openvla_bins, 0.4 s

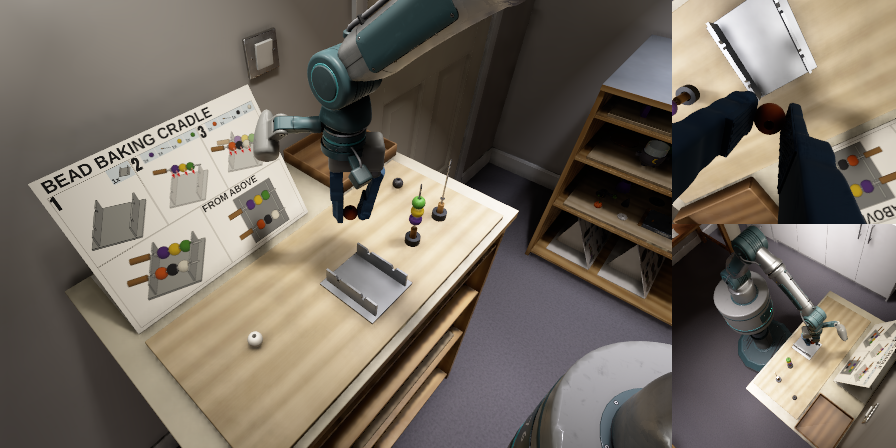R 12 -21 721, 0 71 71, -100 2 -2, 24. Camera 661, -2 -71 -71

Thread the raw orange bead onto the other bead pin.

186 83 144 128 133 133 65
